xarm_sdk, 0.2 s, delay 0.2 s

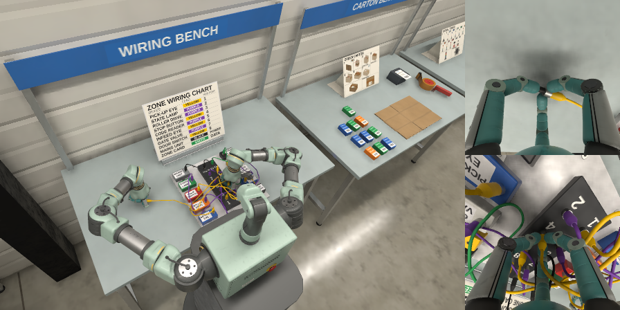R 410 -196 70, 7 4 -100, -24 97 2, 8, tips 0 -12 146, 10 6 146, -11 7 147. L 565 212 14, 0 0 -100, 55 -84 1, 14, tips 0 16 132, 12 -7 131, -12 -8 132. Base. Camera -242 334 1332, 49 -40 -77, -54 -84 9
right.set_servo_cartesian([410.1, -196.4, 69.6, 178.7, 4.3, -166.3])
right.set_gripper_position(47)
right.move_thumb(0.0, -11.5, 146.0)
right.move_index(9.7, 5.9, 145.6)
right.move_middle(-11.1, 6.6, 146.9)
left.set_servo_cartesian([564.5, 212.0, 14.2, 179.7, 0.0, 33.2])
left.set_gripper_position(83)
left.move_thumb(0.0, 16.4, 131.8)
left.move_index(12.2, -6.6, 130.9)
left.move_middle(-12.2, -7.8, 131.8)
base.move(0.0, 0.0, 0.0)

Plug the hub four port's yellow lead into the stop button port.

right.set_servo_cartesian([409.8, -196.6, 62.0, 178.7, 4.2, -166.2])
right.set_gripper_position(26)
right.move_thumb(0.0, 5.2, 137.2)
right.move_index(-10.1, -6.0, 131.9)
right.move_middle(11.7, -7.2, 131.1)
left.set_servo_cartesian([565.4, 211.7, 36.4, 179.8, 0.0, 33.1])
left.set_gripper_position(2)
left.move_thumb(0.0, 10.5, 127.6)
left.move_index(6.3, -3.6, 127.2)
left.move_middle(-5.2, -1.8, 126.3)
base.move(0.1, 0.1, 0.0)
